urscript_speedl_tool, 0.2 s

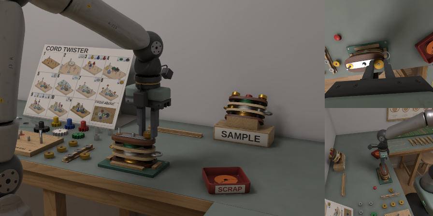R -35 330 1032, 0 100 0, 86 0 -50, 26. Camera 435, 0 25 97, 100 -1 0

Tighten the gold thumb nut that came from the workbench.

speedl(in_tool([0.000, 0.000, 0.000, 0.00, 0.00, 0.01]), a=5)
rq_move(172)
